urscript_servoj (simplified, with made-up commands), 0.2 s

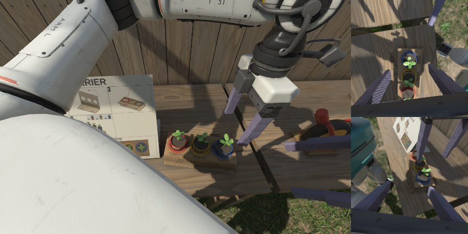R joints 91 62 -87 111 133 -67 118, 380 -106 1007, -18 72 -67, 97 24 0, 100. L joints 111 21 -94 99 -71 90 -154, 414 43 1013, 0 0 -100, -78 -63 0, 100. Torso joints 337. Base. Head 36 49. Camera 133 46 1303, 53 39 -75, 59 -81 0
right: servoj([1.5813, 1.0763, -1.5196, 1.9321, 2.3159, -1.1712, 2.0576])
right: rq_move(56)
left: servoj([1.9288, 0.3597, -1.6456, 1.7201, -1.2345, 1.5739, -2.6874])
left: rq_move(57)
set_torso([0.337])
set_base([0.000, 0.000, 0.0000])
set_head([0.6302, 0.8532])

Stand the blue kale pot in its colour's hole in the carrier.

halt
